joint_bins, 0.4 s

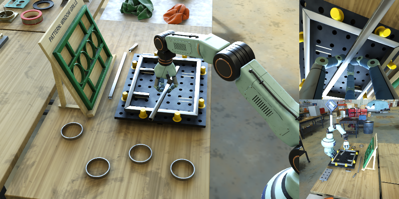R joints 42 52 53 6 69 -33, 479 -446 120, 0 0 -100, 98 -20 0, 9, tips 0 -17 145, 5 8 140, -5 8 141. Torso joints 271. Base. Camera 357 713 1098, 12 -74 -67, -99 -15 -1

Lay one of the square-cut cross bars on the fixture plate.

128 127 129 128 128 128 39 128 128 128 128 128 128 128 128 128 128 147 82 128
